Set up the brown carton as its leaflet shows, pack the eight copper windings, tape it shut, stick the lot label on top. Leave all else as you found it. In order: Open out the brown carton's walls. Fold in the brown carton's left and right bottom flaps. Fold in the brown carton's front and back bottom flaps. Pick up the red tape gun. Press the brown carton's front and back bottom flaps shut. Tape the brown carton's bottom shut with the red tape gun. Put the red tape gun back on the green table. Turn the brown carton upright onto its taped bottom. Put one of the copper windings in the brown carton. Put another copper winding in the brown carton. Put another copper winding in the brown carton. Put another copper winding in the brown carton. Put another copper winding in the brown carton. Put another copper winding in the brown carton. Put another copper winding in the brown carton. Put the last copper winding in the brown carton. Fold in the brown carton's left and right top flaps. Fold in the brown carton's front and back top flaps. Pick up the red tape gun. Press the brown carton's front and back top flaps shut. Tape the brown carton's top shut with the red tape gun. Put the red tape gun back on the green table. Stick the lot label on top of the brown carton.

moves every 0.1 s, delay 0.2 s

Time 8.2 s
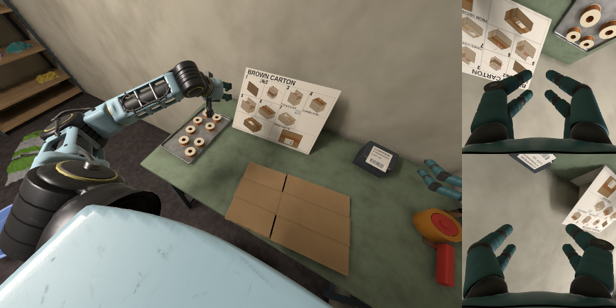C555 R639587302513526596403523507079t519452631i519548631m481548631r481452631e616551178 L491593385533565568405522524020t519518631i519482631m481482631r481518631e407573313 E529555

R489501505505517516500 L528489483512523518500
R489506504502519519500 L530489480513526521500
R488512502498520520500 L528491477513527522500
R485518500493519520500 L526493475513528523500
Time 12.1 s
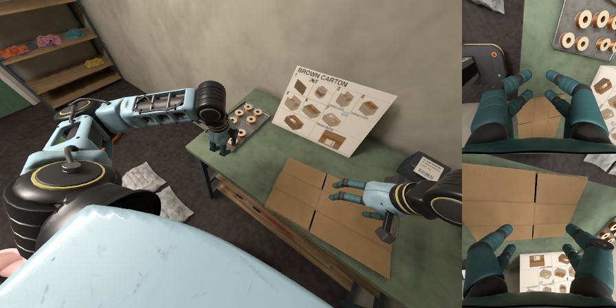C555 R586609288497595531411484542080t519452631i519548631m481548631r481452631e624565204 L496609336513597523546474585020t519518631i519482631m481482631r481518631e415569320 E529555

hold
hold
hold
hold
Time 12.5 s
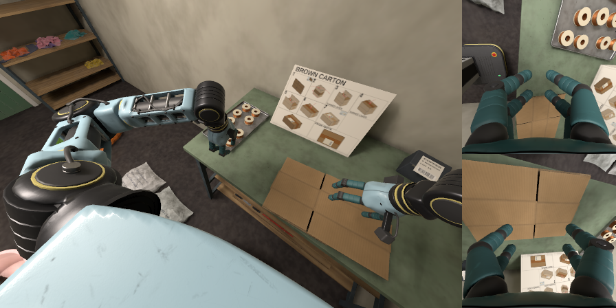C555 R584609288497595531411483542080t519452631i519548631m481548631r481452631e621565204 L495609336512597522546475585020t519518631i519482631m481482631r481518631e412568319 E529555

hold
hold
hold
hold
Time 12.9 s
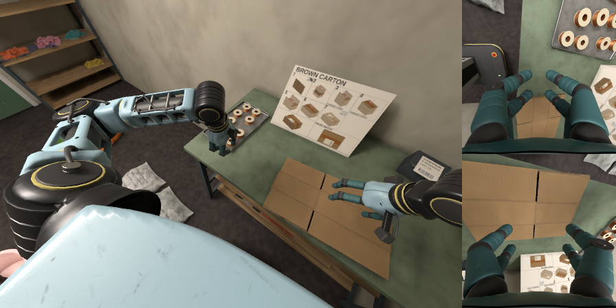C555 R584609288497595530411483542080t519452631i519548631m481548631r481452631e621565204 L495609336512597522546475585020t519518631i519482631m481482631r481518631e412568319 E529555

E498500
E483501
E456501
E421503
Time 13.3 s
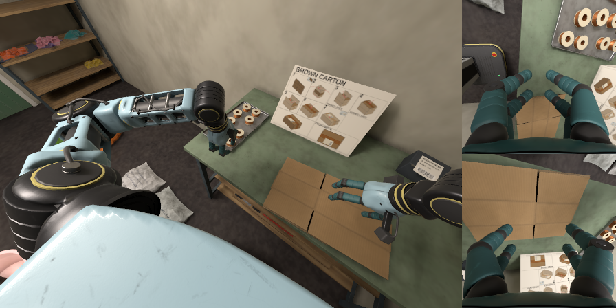C555 R583609289496595531410483541080t519452631i519548631m481548631r481452631e622565206 L493609336512597523545474586020t519518631i519482631m481482631r481518631e412568318 E528555

E389504
E367505
E359505
E366504
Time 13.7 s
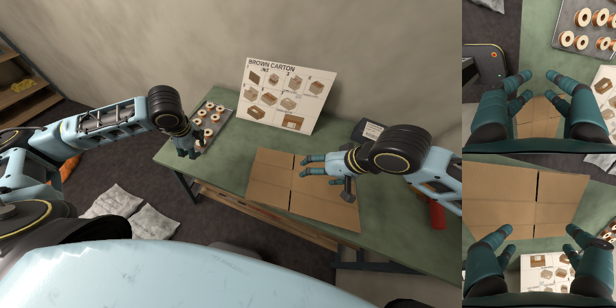C556 R556609317485595527401483504080t519452631i519548631m481548631r481452631e623565254 L455609325502597525508474596020t519518631i519482631m481482631r481518631e386568278 E506556

E386503
E419502
hold
hold
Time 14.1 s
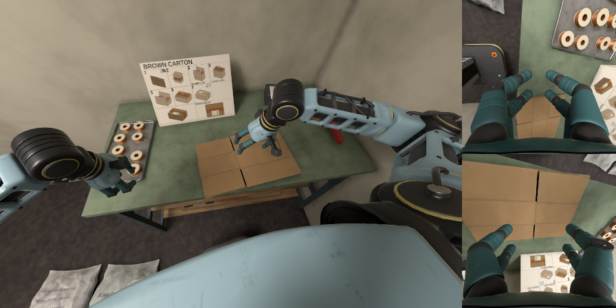C557 R508609333474595516412483455080t519452631i519548631m481548631r481452631e597565311 L415608292490597523460474588020t519518631i519482631m481482631r481518631e379568216 E476557

hold
hold
hold
hold
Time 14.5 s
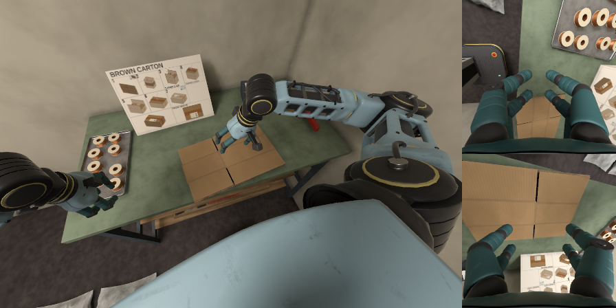C557 R501609333473595514415483449080t519452631i519548631m481548631r481452631e592565318 L412608285488597523454474585020t519518631i519482631m481482631r481518631e380568208 E472557

hold
R517513515499501500500 L512514516497501504500
R533527531 L523528533494501508500
R547538545498502500500 L533539547492502512500
R552541550498502500500 L537541552492502514500
R553540550498502500500 L538542552492502514500
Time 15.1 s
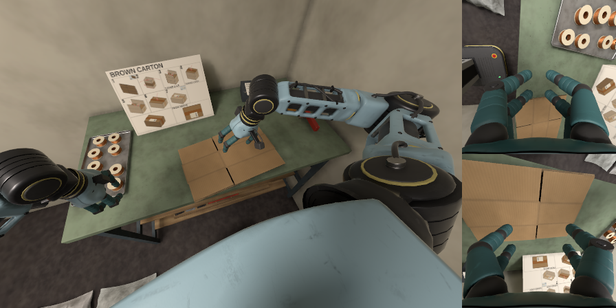C557 R507614340473595513415483450080t519452631i519548631m481548631r481452631e598562315 L415614292484597518456476587020t519518631i519482631m481482631r481518631e384575223 E472557

R553540548499502500500 L538542551492502514500
R552539547499502500500 L537543549492502514500
R550539547499503500500 L535542549492502514500
R548537545 L533539546493502513500
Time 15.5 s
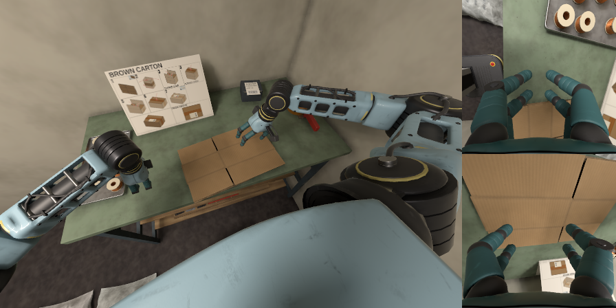C557 R523628356473596511414481452080t519452631i519548631m481548631r481452631e602560309 L426628309469595508461480590020t519518631i519482631m481482631r481518631e399582247 E472557

R542534540499502500500 L529534541495502511500
R529522526 L520522527497502507500
R514511512
L502502502501501501500
